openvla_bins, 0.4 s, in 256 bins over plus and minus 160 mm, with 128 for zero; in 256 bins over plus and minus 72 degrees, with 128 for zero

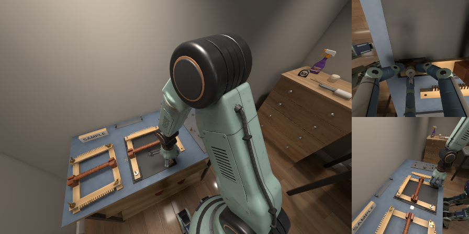R -36 234 699, 0 67 74, 19 -73 66, 28, tips 0 -22 146, 19 11 147, -19 11 147. Base. Camera 710, 0 -67 -74

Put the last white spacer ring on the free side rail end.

128 128 128 128 128 128 118 128 124 128 133 131 127 124 130 128 128 128 128
